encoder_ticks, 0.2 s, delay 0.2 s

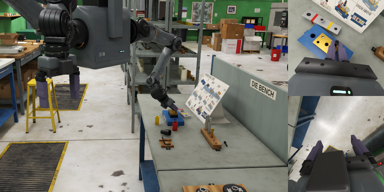R joints 2 127 -6 115 -70 32 118, 353 -497 480, 0 0 -100, 0 -100 0, 94. L joints 23 80 -127 109 59 -70 -54, 86 600 94, 22 72 -65, 96 -28 1, 12. Torso joints 628. Base. Camera 1008 -969 730, -58 76 -29, 79 61 3
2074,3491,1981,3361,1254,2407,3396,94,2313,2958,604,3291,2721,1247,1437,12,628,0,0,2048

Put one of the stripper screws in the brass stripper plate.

2074,3491,1981,3361,1254,2407,3396,94,2302,2940,620,3263,2673,1246,1486,0,628,0,0,2048
